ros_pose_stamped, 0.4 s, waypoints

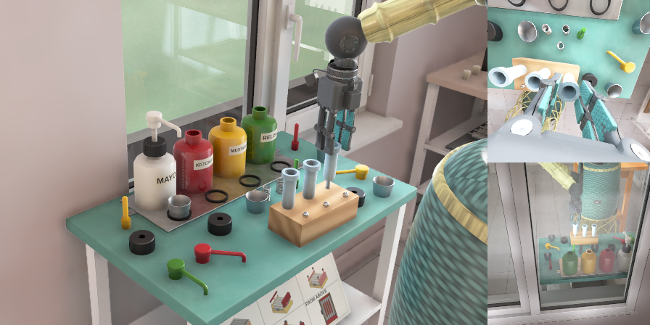R 597 -152 174, 0 0 -100, 0 -100 0, 35. Camera -298 719 751, 72 -51 -46, -56 -83 5
pose: {position: {x: 0.5970, y: -0.1521, z: 0.1740}, orientation: {x: 1.000, y: 0.000, z: 0.001, w: 0.000}}
gripper: {position: 0.0346}

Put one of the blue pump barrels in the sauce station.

pose: {position: {x: 0.6140, y: -0.1528, z: 0.2214}, orientation: {x: 1.000, y: 0.000, z: 0.000, w: 0.000}}
gripper: {position: 0.0305}
